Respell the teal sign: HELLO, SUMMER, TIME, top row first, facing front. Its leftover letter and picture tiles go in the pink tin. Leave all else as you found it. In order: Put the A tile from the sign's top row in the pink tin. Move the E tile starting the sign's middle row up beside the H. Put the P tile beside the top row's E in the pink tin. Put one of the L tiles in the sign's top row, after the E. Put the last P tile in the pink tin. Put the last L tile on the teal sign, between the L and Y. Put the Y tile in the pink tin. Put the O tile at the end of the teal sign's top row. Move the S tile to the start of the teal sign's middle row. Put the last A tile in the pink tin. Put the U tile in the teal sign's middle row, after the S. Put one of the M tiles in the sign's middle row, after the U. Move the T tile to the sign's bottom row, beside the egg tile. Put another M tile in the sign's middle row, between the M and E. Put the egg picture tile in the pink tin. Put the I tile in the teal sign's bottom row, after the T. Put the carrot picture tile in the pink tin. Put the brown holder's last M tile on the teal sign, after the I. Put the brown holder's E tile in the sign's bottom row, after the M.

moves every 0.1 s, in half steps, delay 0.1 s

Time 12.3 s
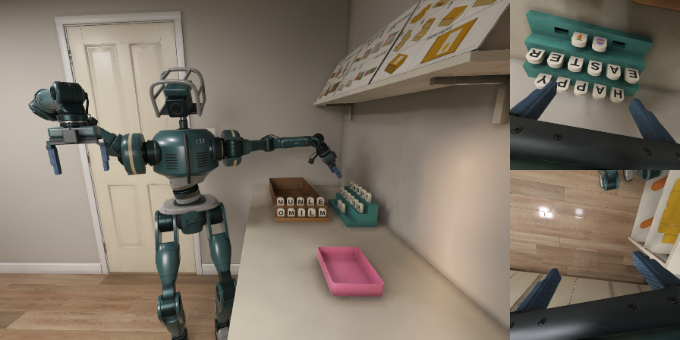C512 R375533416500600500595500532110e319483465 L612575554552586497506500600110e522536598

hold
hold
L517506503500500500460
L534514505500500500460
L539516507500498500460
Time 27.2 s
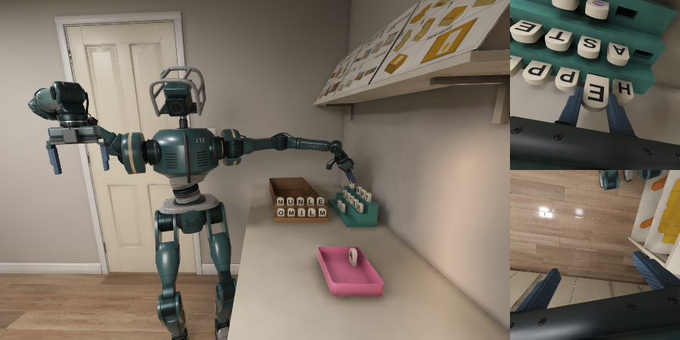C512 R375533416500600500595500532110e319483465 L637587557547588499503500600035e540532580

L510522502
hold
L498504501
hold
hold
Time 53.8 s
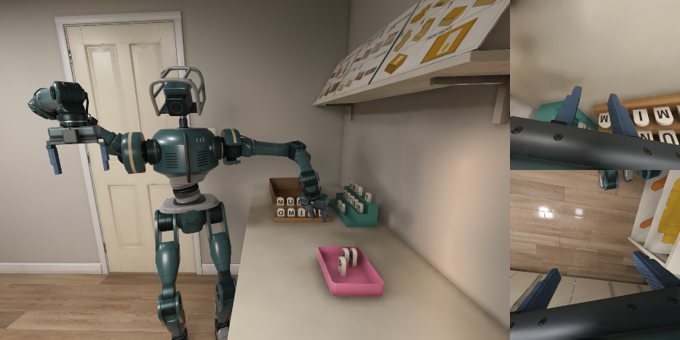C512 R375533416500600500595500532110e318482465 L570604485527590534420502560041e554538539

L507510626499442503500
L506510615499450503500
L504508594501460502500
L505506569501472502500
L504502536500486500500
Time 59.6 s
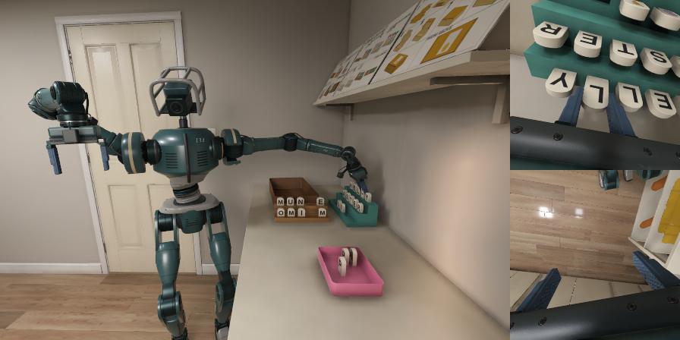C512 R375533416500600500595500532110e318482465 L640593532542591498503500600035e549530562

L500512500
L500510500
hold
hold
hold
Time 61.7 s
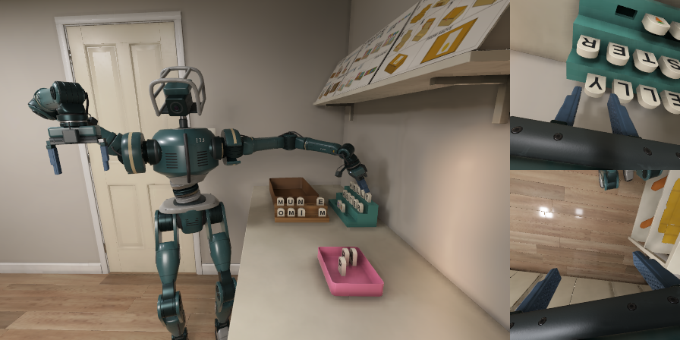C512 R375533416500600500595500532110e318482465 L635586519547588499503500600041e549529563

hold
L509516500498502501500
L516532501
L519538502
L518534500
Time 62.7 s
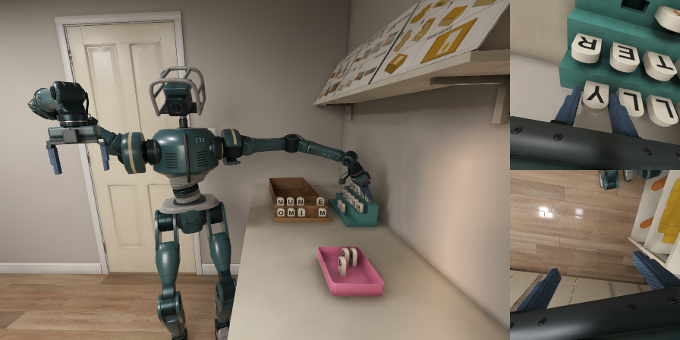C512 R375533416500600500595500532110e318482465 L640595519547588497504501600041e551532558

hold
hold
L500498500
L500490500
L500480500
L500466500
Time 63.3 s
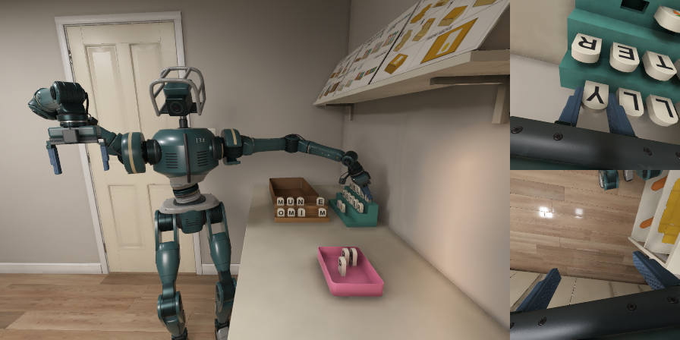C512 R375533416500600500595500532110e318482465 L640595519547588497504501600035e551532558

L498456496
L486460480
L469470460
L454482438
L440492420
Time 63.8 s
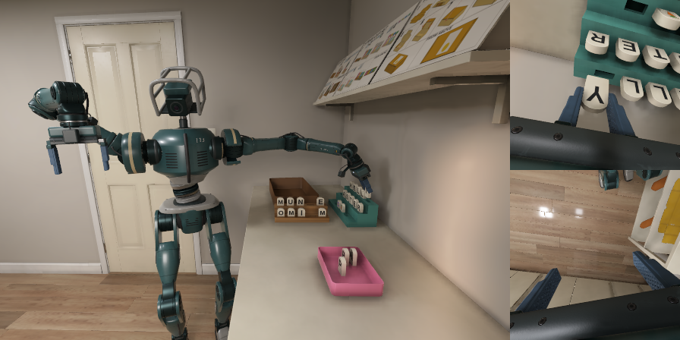C512 R375533416500600500595500532110e318482465 L636585514547588497504501600035e550530560

L429502408
L424508402
L421514401
L421518399
L422520398501500502500
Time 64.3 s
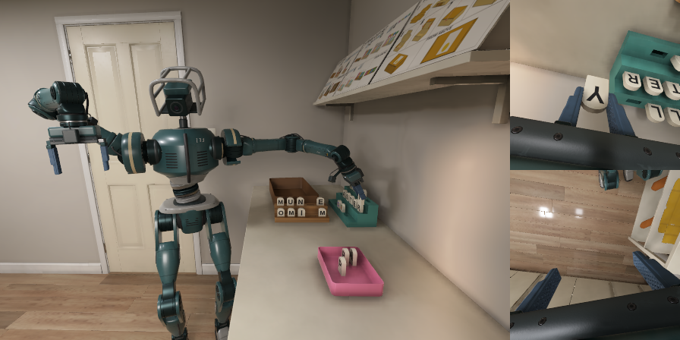C512 R375533416500600500595500532110e318482465 L616585490547588498504501600035e552532555

L423524400e514516435
L423526400e509514428
L425524399e505518421
L424530402e500524415
L427530402500502500500e495522413
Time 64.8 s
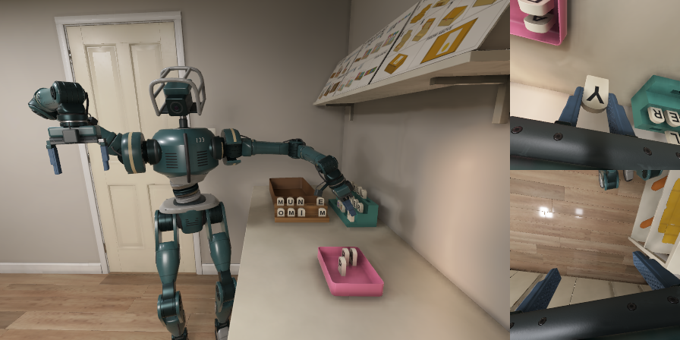C512 R375533416500600500595500532110e318482465 L594592462547588498504500600035e554537536

L431532407
L440530416
L454528434
L467524452
L483514475
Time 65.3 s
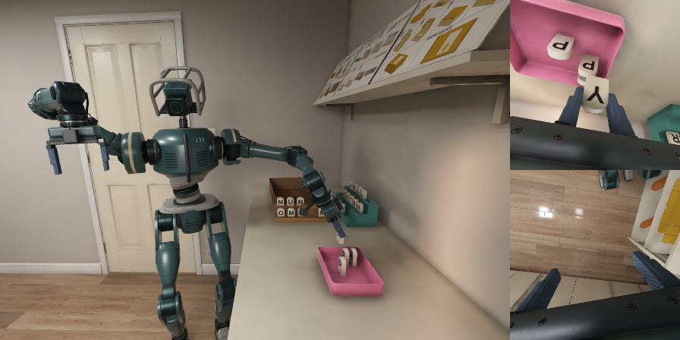C512 R375533416500600500595500532110e318482465 L577600438547588498504500600035e551543513

L494504492
L500500500
hold
L500502500
L499514498
L499530498
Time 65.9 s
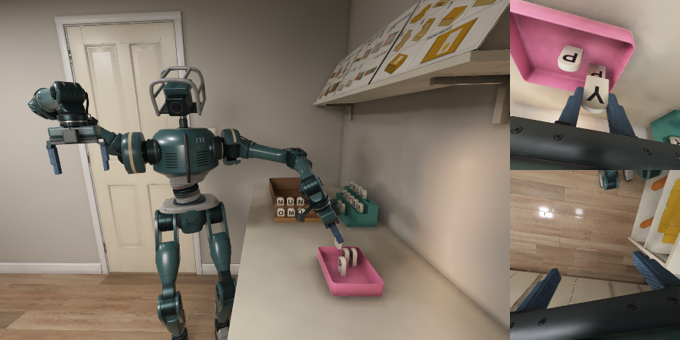C512 R375533416500600500595500532110e318482465 L575602435547588498505500600035e549544510

L500546500
L500556500
L500554500
L498542501
L500526500
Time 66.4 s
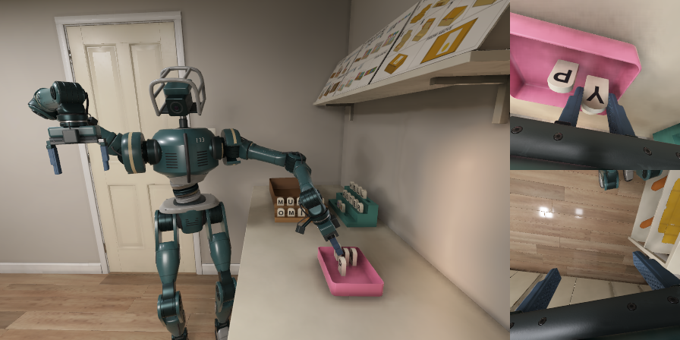C512 R375533416500600500595500532110e318482465 L575614434547588498505500600035e548549508

L500516500
hold
hold
hold
L500502500501500502510
L500502500501500502506
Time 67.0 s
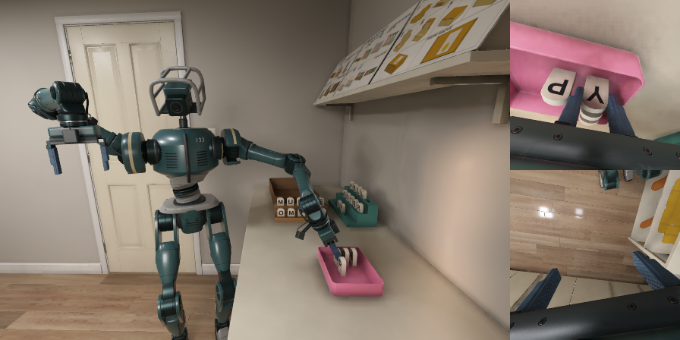C512 R375533416500600500595500532110e318482465 L575618435547588497505501600035e547550508

L500502500500500500500
hold
L497494499
L493484499
L485470501
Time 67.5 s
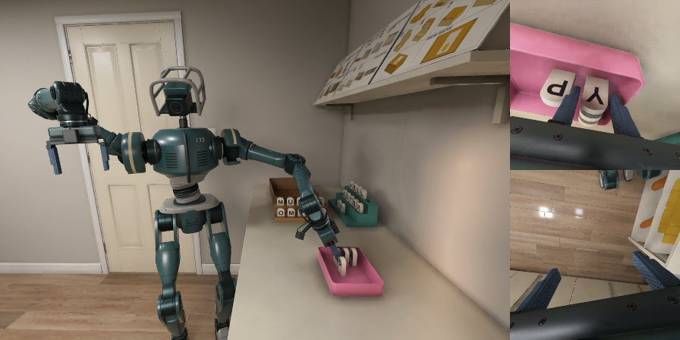C512 R375533416500600500595500532110e318482465 L574618435547588498505500600041e547550508

L479458502
L474454515501494497500
L469456536501484497500
L463464561502472499500
L459474583504458498500
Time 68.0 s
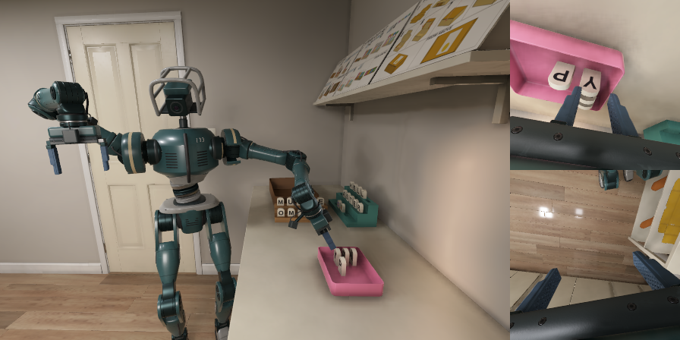C512 R375533416500600500595500532110e318482465 L568607438548588500499500600041e549547512

L454482601505448497500
L453490613507440496500
L452498622506436495500
L450502628506436495500
L448504629507434496500
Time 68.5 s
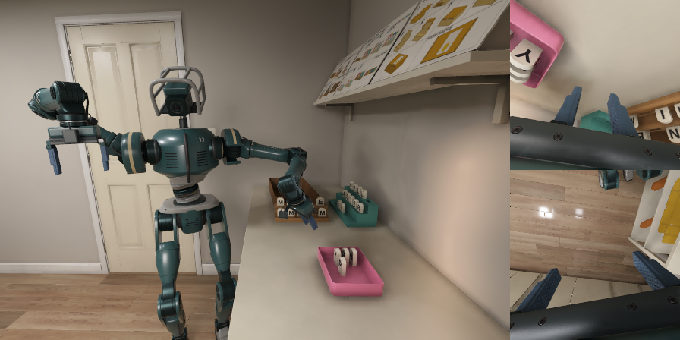C512 R375533416500600500595500532110e318482465 L556603467545586526452498588041e552545523

L448508629507434496500
L449512626507436496500
L452514622507436496500
L454514614507436496500
L458512604507442496500
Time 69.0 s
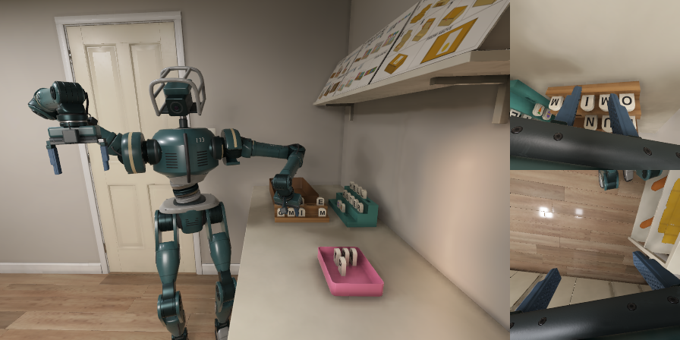C512 R375533416500600500595500532110e318482465 L542605501524582551411498545041e553542541

L462510586505452497500
L470510569504464498500
L482506545504478498500
L493502517502490499500
L497502504
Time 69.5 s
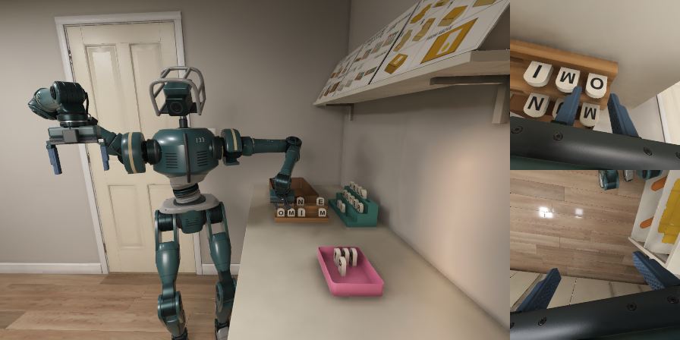C512 R375533416500600500595500532110e318482465 L534608523505580560400500507041e552534555

hold
hold
L503514510
L504528521
L504532525
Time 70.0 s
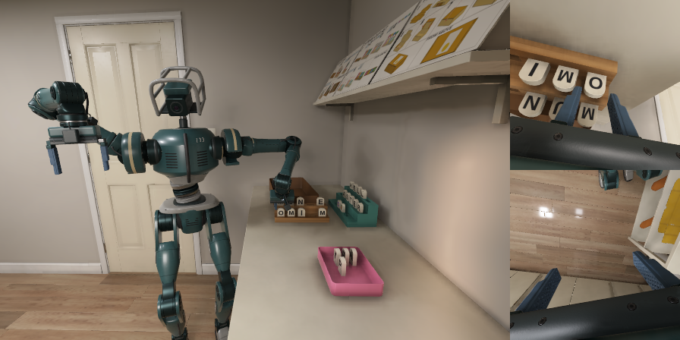C512 R375533416500600500595500532110e318482465 L534609524504579561400500506041e552534555

L503530523
L502522517
L501512511
L500506504
L498502501500500500484
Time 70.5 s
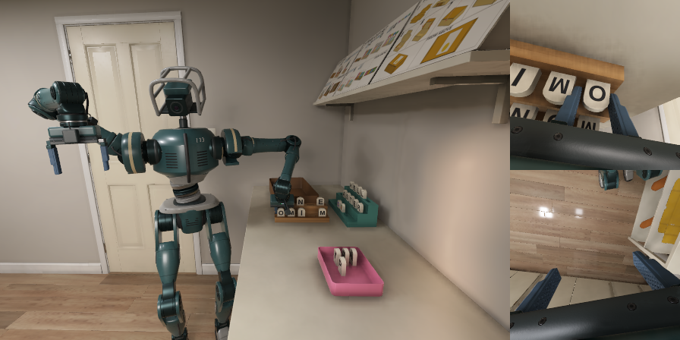C512 R375533416500600500595500532110e318482465 L534616529504579561400500506041e551533557

hold
L500500500
hold
hold
L500490500
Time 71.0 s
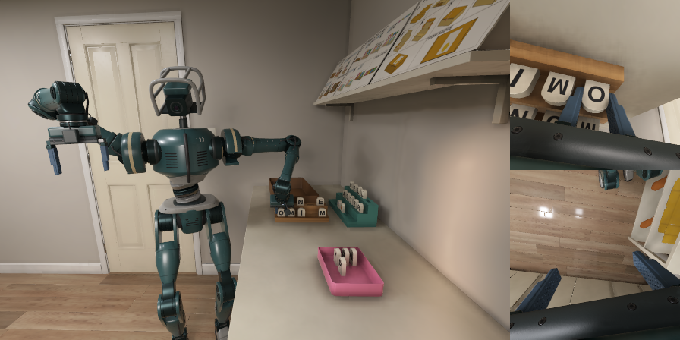C512 R375533416500600500595500532110e318482465 L534616529504579561400500506035e551533557

L500480500
L500466500
L500456496500502500500
L497456477500508500500
L497462459500516500500
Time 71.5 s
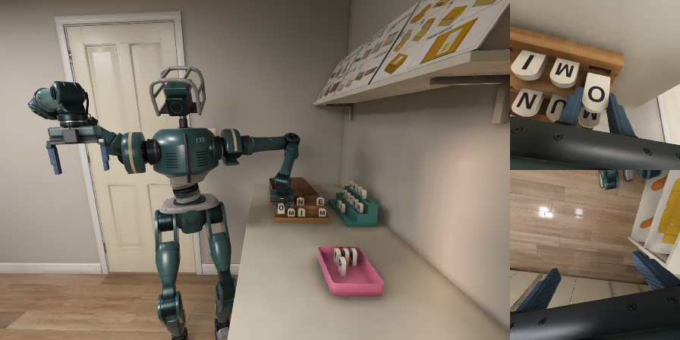C512 R375533416500600500595500532110e318482465 L534608529505580560400500507035e550530559

L515464454500528500500
L542464459500536500500
L571464467500542500500
L593466476500546500500
L611468485500546500500
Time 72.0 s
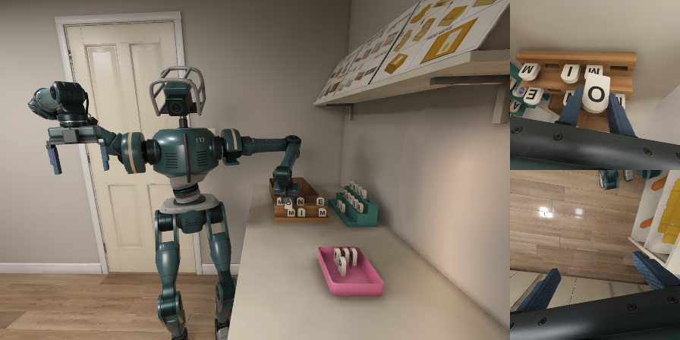C512 R375533416500600500595500532110e318482465 L545598517523580556408500538035e552533555

L623470490500548500500
L630472496499550498500e487480538
L631476499499548498500
L633478503499548498500
L632480506499550498500
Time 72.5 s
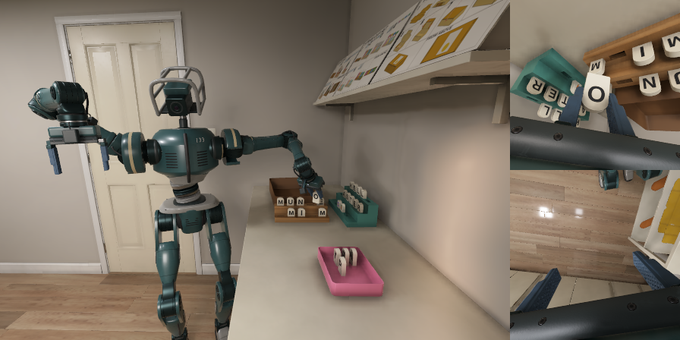C512 R375533416500600500595500532110e318482465 L580590515544580540433500574035e549527564

L632482506499550498500
L631486508499548498500
L631490508499548498500
L628492510498550501500e501508502
L619496510497546499500
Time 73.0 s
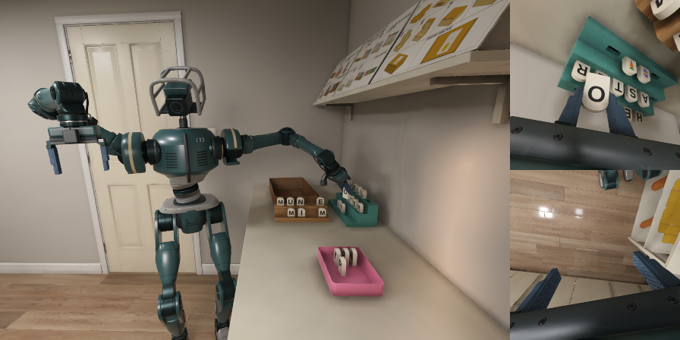C512 R375533416500600500595500532110e318482465 L616586517558580517473499596035e546523569

L607502509499540498500
L585508509499530498500
L563514506499522498500
L533520504499512498500
L509522500
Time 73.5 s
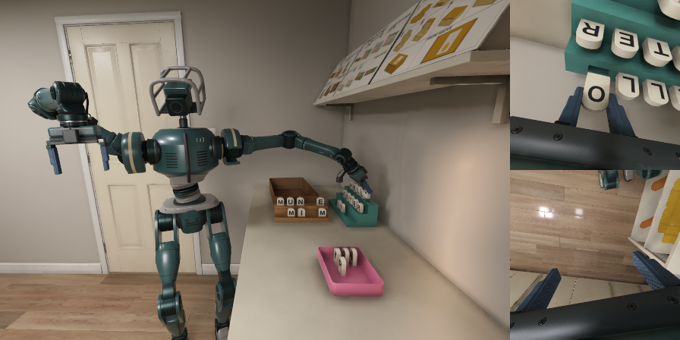C512 R375533416500600500595500532110e318482465 L640588519560580499503500600035e548527564

L500516500
hold
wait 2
L499502498
L501504497
L502506499
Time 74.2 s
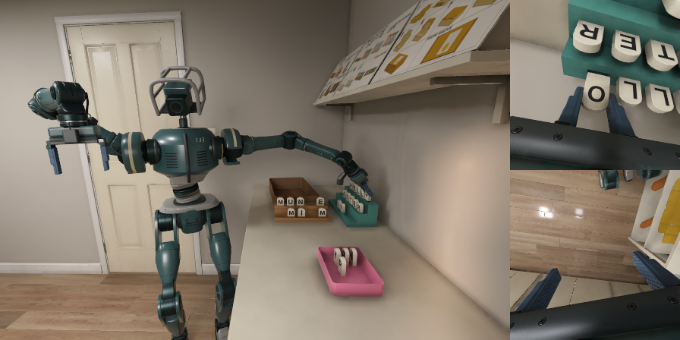C512 R375533416500600500595500532110e318482465 L640590519560580498503500600035e549528563

L502510499
L500512500
L500510500
L500512500
L500512500
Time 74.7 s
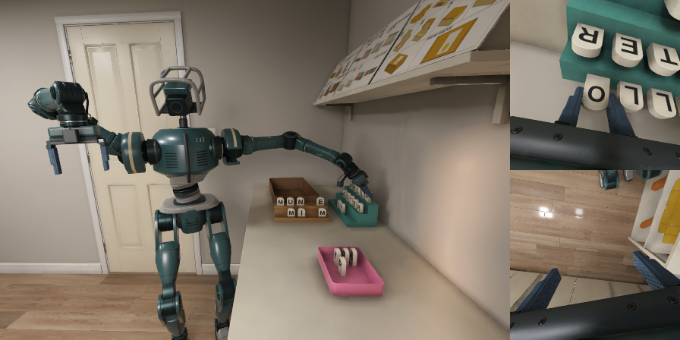C512 R375533416500600500595500532110e318482465 L640593519560580498503500600035e549528562

L500510500
L500506500
hold
hold
L500500500500500500510
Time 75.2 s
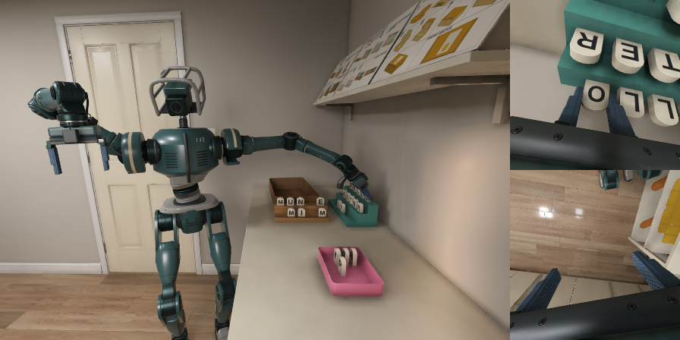C512 R375533416500600500595500532110e318482465 L640595519560580498503500600035e550529562

L500500500500500500506
hold
L496494500
L488486499
L480474501
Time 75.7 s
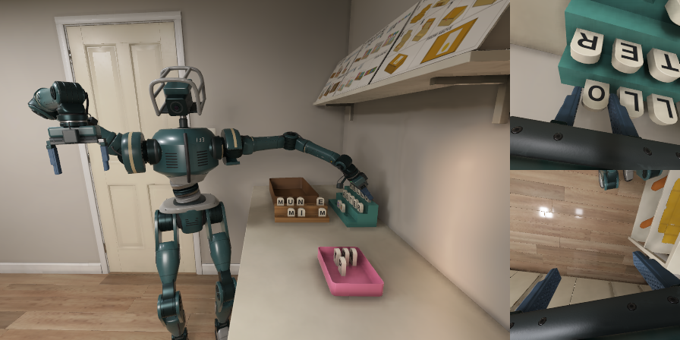C512 R375533416500600500595500532110e318482465 L640594519560580498503500600041e549529562

L473464500
L467466514499500503500
L464478536499500507500
L466494562501500511500
L469512580501500515500e472482543
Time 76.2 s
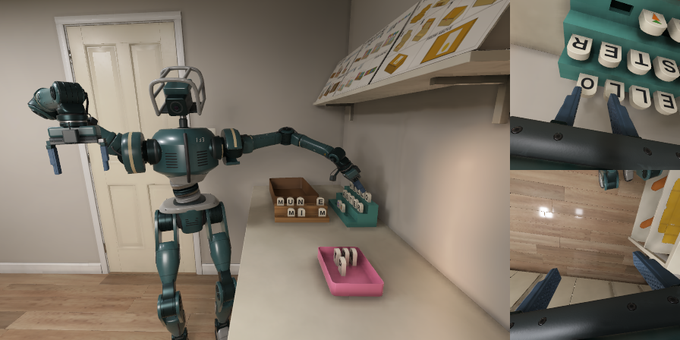C512 R375533416500600500595500532110e318482465 L631587524558582498503500600041e545523570

L473526589500500518500
L478534591501500520500
L486534583501500515500
L489530568501500511500
L494518546502500508500
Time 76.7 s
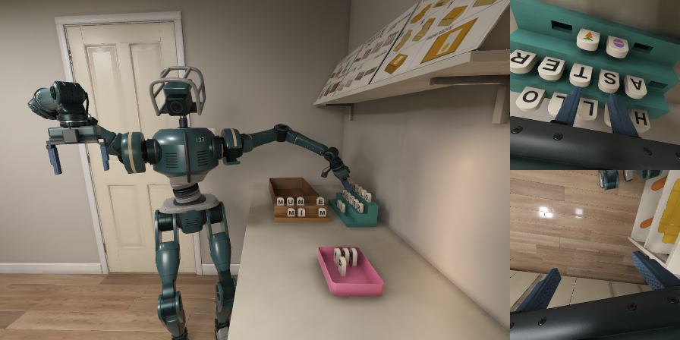C512 R375533416500600500595500532110e318482465 L625595548545589498503500600041e539519580

L498506519
hold
hold
L502504499
L506518499
L510532497498500501500
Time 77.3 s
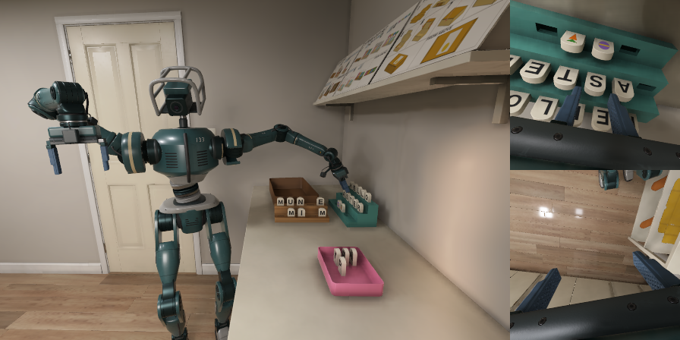C512 R375533416500600500595500532110e318482465 L625597552543591499504500600041e538519580

L514538497
L515534499
L513524498
L507514501
L504506503
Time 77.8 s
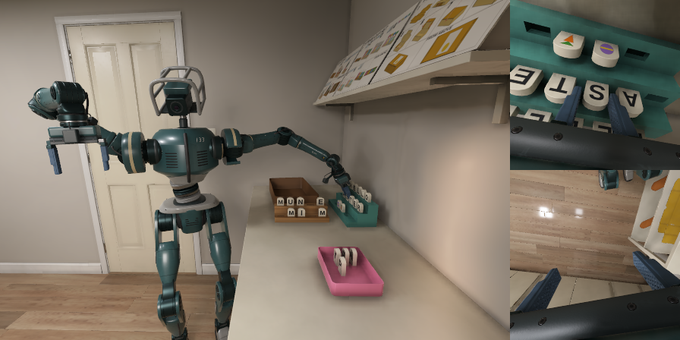C512 R375533416500600500595500532110e318482465 L628605551542591498504500600041e542523576

L500504500
hold
hold
L500500500500500500484
hold
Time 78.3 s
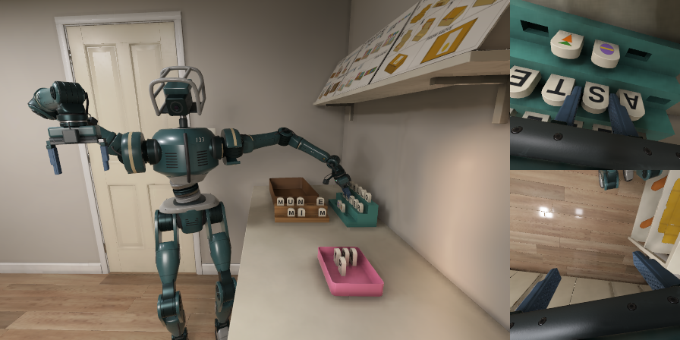C512 R375533416500600500595500532110e318482465 L629606551542591498503500600041e543524575

hold
hold
L500498500e499504503
L500490500e495502507
L500480500e494500510
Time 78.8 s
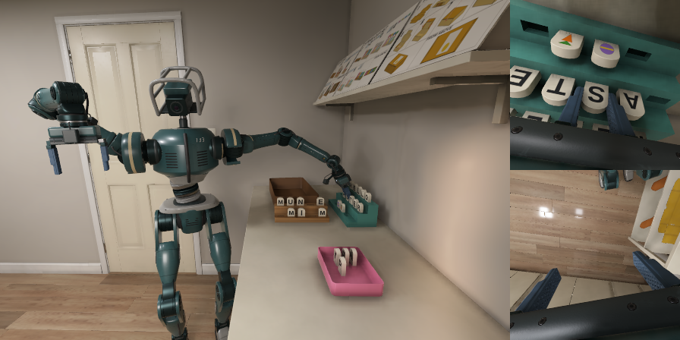C512 R375533416500600500595500532110e318482465 L629606551542591498503500600035e543524575

L500466500
L500454500
L498442501
L498436501
L498442519
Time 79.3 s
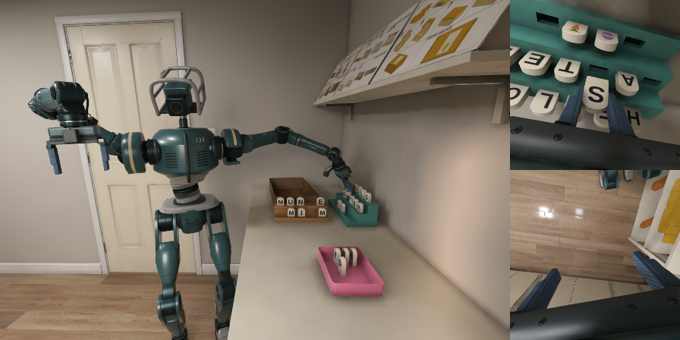C512 R375533416500600500595500532110e318482465 L629594552542591498503500600035e540522579

L500454540
L501468560
L501484573
L502502580
L502518575e488520517
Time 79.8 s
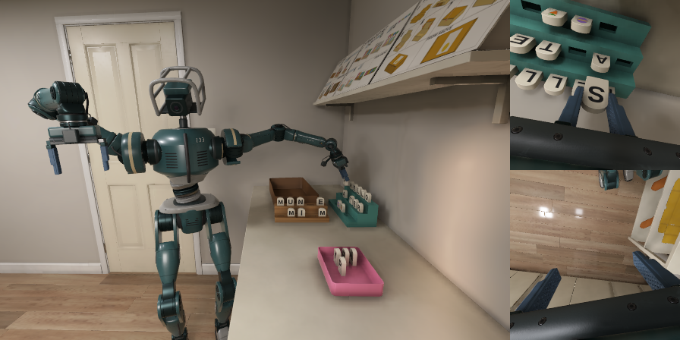C512 R375533416500600500595500532110e318482465 L629585566542591498504501600035e535519584

L502532562502500499500
L502544544
L504552518
L504554500
L503542496
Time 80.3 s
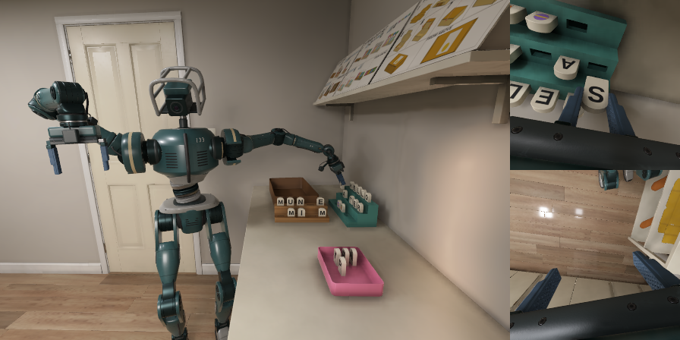C512 R375533416500600500595500532110e318482465 L630596578542591498504500600035e535524586

L500528500
L500514500
hold
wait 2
L498500501
L497504499
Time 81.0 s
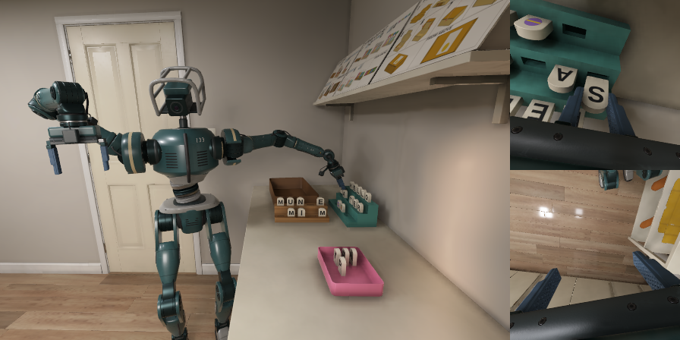C512 R375533416500600500595500532110e318482465 L630602577542591498504500600035e536527584

L497508499
L500508500
L500510500
L500510500
L500510500
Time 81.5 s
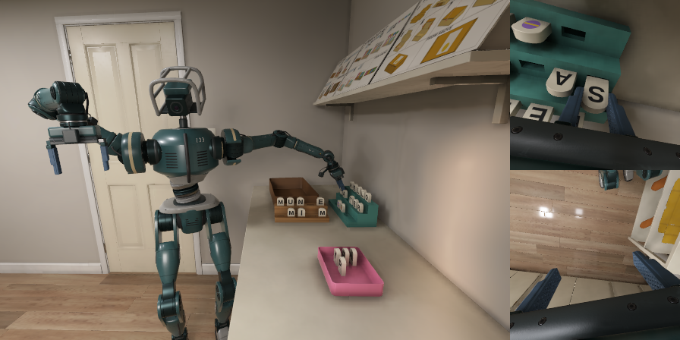C512 R375533416500600500595500532110e318482465 L630604577542591498504500600035e537527584

L500510500
L500510500
L500510500
hold
L500502500
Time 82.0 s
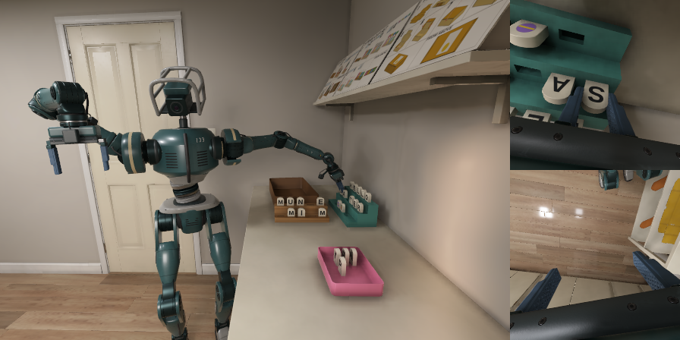C512 R375533416500600500595500532110e318482465 L630606577542591498504500600035e537529583

hold
hold
L500500500500500500510
L500500500500500500506
hold
hold
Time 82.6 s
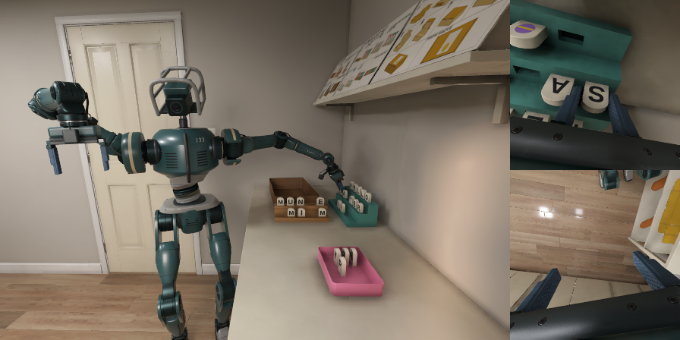C512 R375533416500600500595500532110e318482465 L630607577542591498504500600041e537529583

L497496499
L491486500
L486472503
L481458503
L482460491499500498500
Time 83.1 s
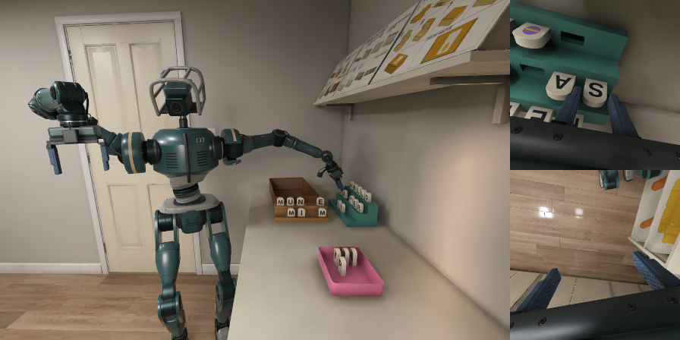C512 R375533416500600500595500532110e318482465 L627602578542591498504500600041e535526585

L484470477499500494500e474476520
L489482465499500485500
L493496459500500478500
L496506455500500478500
L497512459500500482500
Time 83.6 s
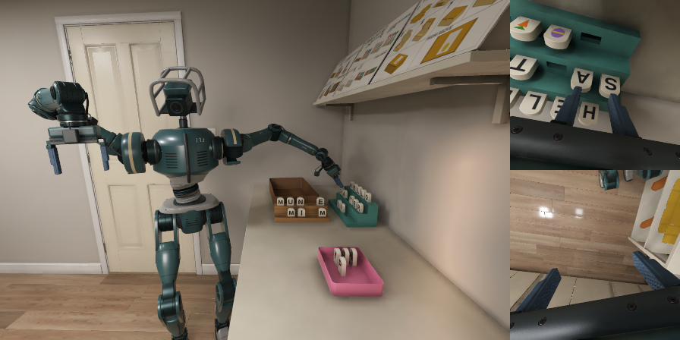C512 R375533416500600500595500532110e318482465 L624596570554584499503500600041e530518590

L498510470499500489500
hold
L499502498
hold
hold
L511512499499500498500
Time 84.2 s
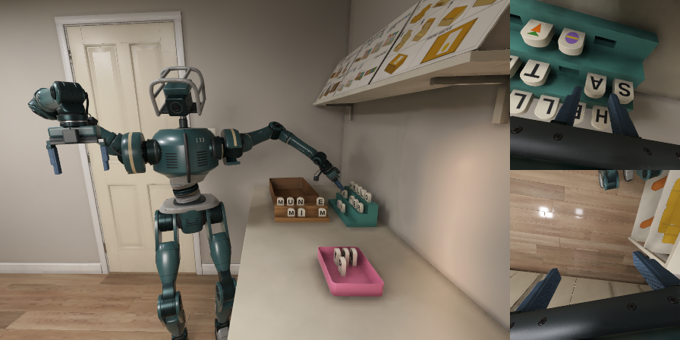C512 R375533416500600500595500532110e318482465 L624598565560580498503500600041e531516588

L520526499
L525532501499500498500
L523528502
L518520500
L511512499
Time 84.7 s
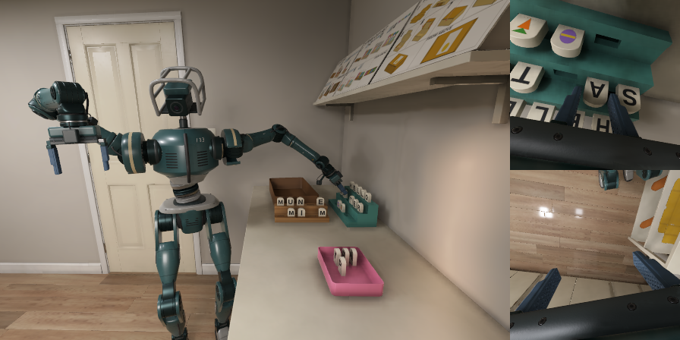C512 R375533416500600500595500532110e318482465 L628604564560580498503500600041e535520584

L504506500
L500502500500500500484
hold
L500500500
hold
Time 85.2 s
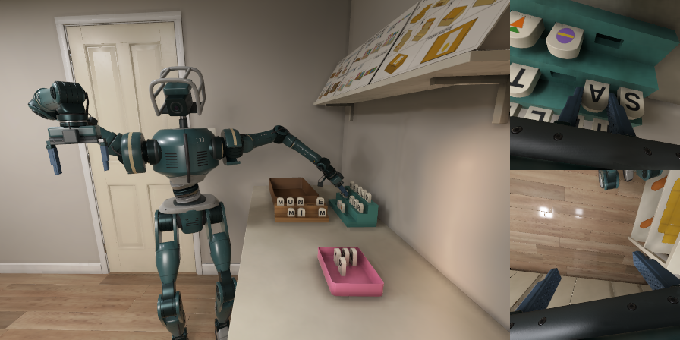C512 R375533416500600500595500532110e318482465 L630606564561580498503501600035e537521583

hold
L500492500
L500480500e490500512
L498464501
L496456497
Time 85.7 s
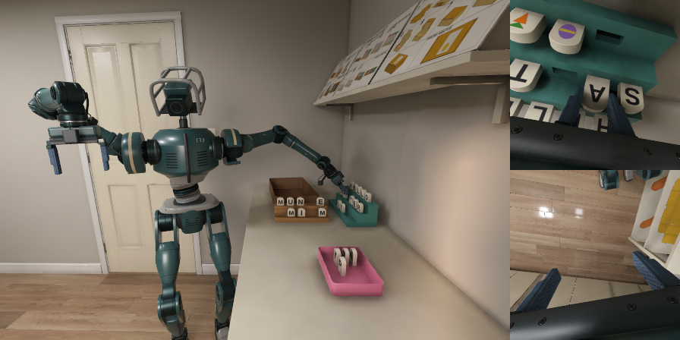C512 R375533416500600500595500532110e318482465 L630603564560580498503500600035e536521584

L486458476
L475464450
L464470424
L454478404e499490498
L450486391499500503500e506502495
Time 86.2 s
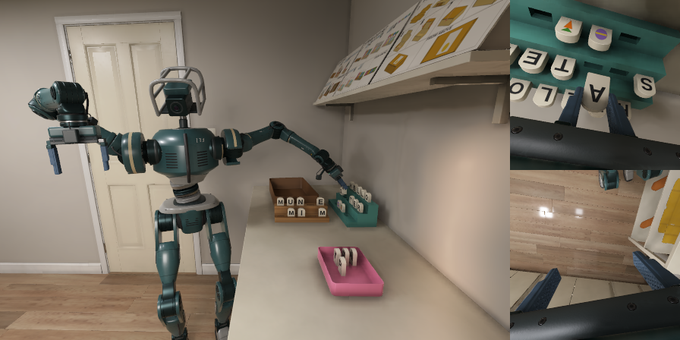C512 R375533416500600500595500532110e319482465 L623593552561579498503500600035e532515586

L448492383e520508481
L449498380e527514473
L452500381e534522465
L454502380e540528455
L453504378500502500500e543534447
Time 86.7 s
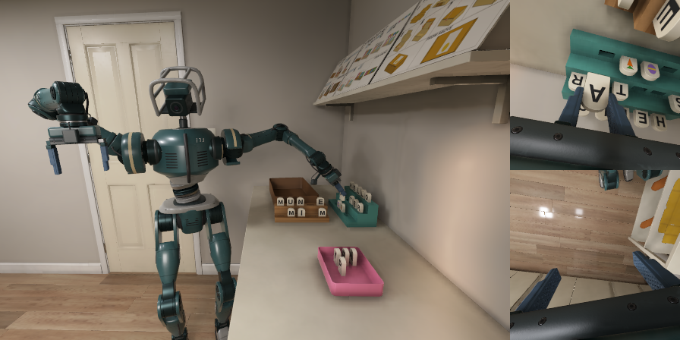C512 R375533416500600500595500532110e318482465 L609591519560580498503500600035e538518580

L453508378e545544437
L454508380
L454508380
L455510379
L455510379
